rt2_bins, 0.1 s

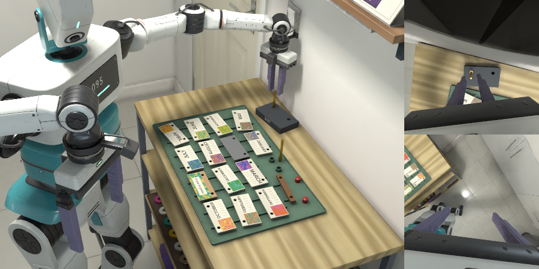R 372 -347 405, 0 0 -100, 0 -100 0, 128. L 419 687 110, 2 3 -100, 92 -38 1, 32. Base. Camera 837 -898 1149, -32 72 -61, 91 41 0

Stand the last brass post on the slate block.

0 128 128 128 128 128 128 0 135 113 135 128 128 118 190 128 128 128
